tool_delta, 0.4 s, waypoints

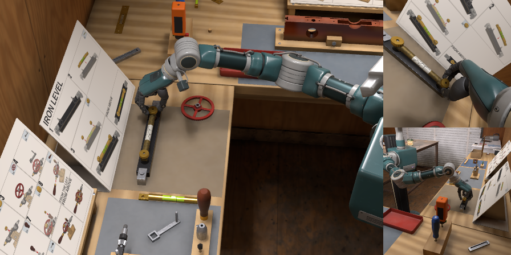R -133 1364 1330, -1 100 0, -100 -1 -7, 24, tips 13 28 125, 25 67 126, 6 67 126, -9 40 58, -22 39 53. Base. Camera 1426, -1 74 68, 100 1 0

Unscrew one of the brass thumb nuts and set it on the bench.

R500501500501500601484t502504500i499498499m500499499r499500508l500500506 B500500500
